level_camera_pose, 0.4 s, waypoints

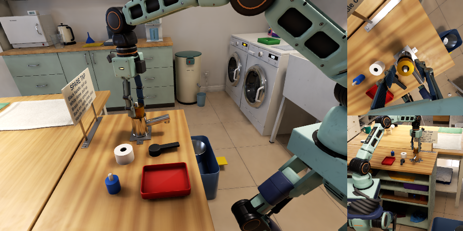R -147 304 598, 1 100 -1, 31 0 95, 65. Base. Camera 1206, -2 50 86, 100 4 0
R463576400501600499531500595065 B500500500

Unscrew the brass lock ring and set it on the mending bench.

R463576400501600499531500595025
